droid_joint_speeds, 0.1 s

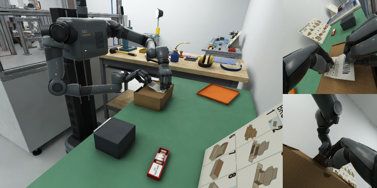R joints 8 20 -53 98 -90 -53 104, 535 26 932, 91 8 -41, 41 3 91, 1, tips 17 36 124, 24 54 124, 6 54 125, -13 48 120. L joints 54 52 -61 104 63 -43 13, 618 40 912, 9 -11 -99, -63 76 -15, 0, tips 15 -45 121, 24 -51 124, 6 -50 123, -13 -51 121. Torso joints 638. Base. Camera 948 -728 1275, -47 76 -44, 84 54 3

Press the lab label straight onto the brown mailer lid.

[-0.03, -0.01, -0.02, 0.03, -0.02, -0.02, -0.02, 0.90, 0.000, -0.035, 0.003, 0.011, 0.044, -0.001, 0.000, 0.048, 0.000, -0.011, 0.056, -0.001, 0.00, 0.00, 0.00, 0.01, 0.00, 0.00, 0.00, 0.99, 0.000, 0.000, 0.000, 0.000, 0.000, 0.000, 0.000, 0.000, 0.000, 0.000, 0.000, 0.000, 0.000, 0.000, 0.000, 0.00]
